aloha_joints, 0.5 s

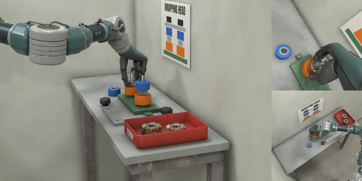R joints 64 73 -66 103 69 -56 22, 562 -323 72, -1 0 -100, 99 17 -1, 38, tips 15 20 125, 23 73 125, 7 74 126, -10 42 56, -22 41 51. Torso joints 633. Base. Camera -349 -1557 455, 58 77 -26, 79 -61 -3
[1.119, 1.274, -1.156, 1.791, 1.211, -0.977, 0.388, 0.40, 0.015, 0.020, 0.125, 0.023, 0.073, 0.125, 0.007, 0.074, 0.126, -0.010, 0.042, 0.056, -0.022, 0.041, 0.051, 0.633, 0.000, 0.000, 0.000]

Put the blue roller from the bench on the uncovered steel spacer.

[1.119, 1.272, -1.156, 1.794, 1.207, -0.979, 0.393, 0.47, 0.015, 0.016, 0.125, 0.024, 0.076, 0.125, 0.007, 0.076, 0.125, -0.010, 0.040, 0.065, -0.021, 0.039, 0.059, 0.633, 0.000, 0.000, 0.000]
